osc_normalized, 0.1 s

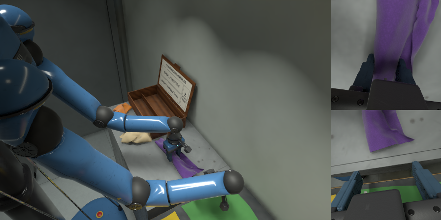R 546 -301 72, 0 56 -83, 100 -3 -2, 94. L 532 -93 19, 0 0 -100, 100 4 0, 41. Base. Camera 171 -632 880, 38 66 -65, 87 -50 0

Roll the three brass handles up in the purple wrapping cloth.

[0.000, 0.000, 0.000, 0.000, 0.000, 0.000, -0.99, 0.000, -0.002, -0.005, 0.000, 0.005, 0.002, 0.35, 0.000, 0.000, 0.000]
